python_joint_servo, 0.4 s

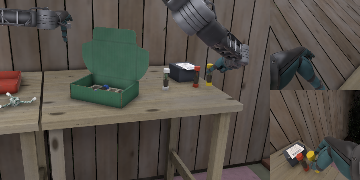R joints 9 43 -16 56 122 -41 -35, 542 -429 99, 17 73 -66, 98 -20 4, 14, tips 15 24 124, 16 62 125, 7 44 67, -10 42 59. L joints -42 26 -39 133 -92 -70 92, 296 195 253, 64 29 -71, -65 -29 -70, 96, tips 15 12 123, 21 -106 124, 4 -106 125, -13 -107 122. Torso joints 561. Base. Camera -749 -751 458, 82 46 -34, 49 -87 3
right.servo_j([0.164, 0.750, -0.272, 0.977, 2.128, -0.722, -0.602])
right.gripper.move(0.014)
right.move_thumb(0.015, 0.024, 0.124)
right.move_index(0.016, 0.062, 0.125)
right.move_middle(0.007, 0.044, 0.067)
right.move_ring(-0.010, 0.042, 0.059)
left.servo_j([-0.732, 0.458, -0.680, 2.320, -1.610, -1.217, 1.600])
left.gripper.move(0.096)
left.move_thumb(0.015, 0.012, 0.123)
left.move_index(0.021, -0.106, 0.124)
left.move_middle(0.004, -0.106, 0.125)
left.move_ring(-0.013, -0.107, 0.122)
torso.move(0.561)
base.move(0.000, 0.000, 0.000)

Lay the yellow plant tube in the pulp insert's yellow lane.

right.servo_j([-0.117, 0.878, -0.142, 1.323, 2.143, -0.757, -0.735])
right.gripper.move(0.001)
right.move_thumb(0.016, 0.035, 0.122)
right.move_index(0.017, 0.051, 0.122)
right.move_middle(0.007, 0.044, 0.064)
right.move_ring(-0.010, 0.043, 0.056)
left.servo_j([-0.732, 0.458, -0.680, 2.320, -1.611, -1.217, 1.601])
